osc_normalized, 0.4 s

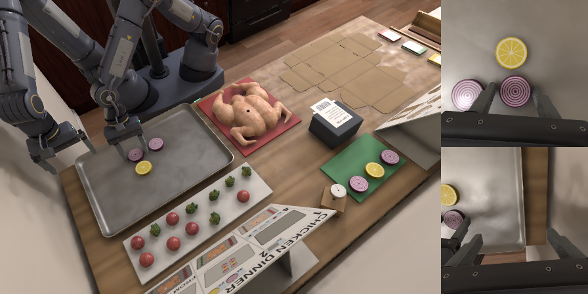R 296 -420 119, 0 0 -100, 0 -100 0, 110. L 307 -260 21, 34 -5 -94, -17 -98 -1, 63. Base. Camera 905 -255 742, -51 28 -82, 56 83 -7

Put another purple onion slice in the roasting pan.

[0.000, 0.000, 0.000, 0.000, 0.000, 0.000, -1.00, 0.018, 0.019, 0.070, 0.000, 0.000, 0.000, -0.14, 0.000, 0.000, 0.000]
